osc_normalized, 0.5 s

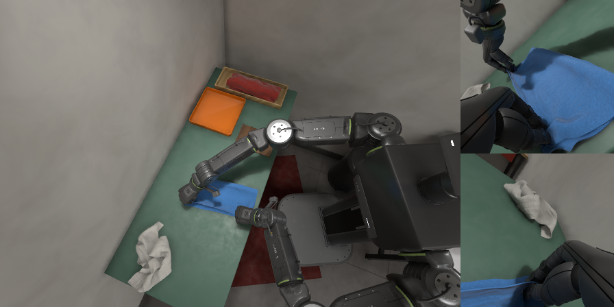R 694 -96 822, 6 3 -100, 86 51 7, 0, tips 14 32 106, 19 41 105, 7 41 107, -10 38 102, -23 40 92. L 476 -29 819, 0 0 -100, -93 37 0, 0, tips 15 -33 106, 17 -44 106, 7 -42 107, -11 -38 102, -23 -40 92. Base. Camera 533 107 1783, -2 -39 -92, -100 6 -1

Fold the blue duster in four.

[0.000, 0.000, 0.000, 0.000, 0.000, 0.000, 1.00, -0.002, -0.028, 0.011, 0.005, 0.027, 0.012, -0.001, 0.014, 0.005, -0.003, 0.016, 0.003, -0.003, 0.013, 0.000, 0.004, 0.003, 0.000, -0.001, -0.004, 0.000, 0.99, -0.003, 0.037, 0.020, 0.002, -0.027, 0.016, 0.001, -0.020, 0.010, -0.003, -0.022, 0.003, -0.007, -0.016, 0.003, 0.000, 0.000, 0.000]
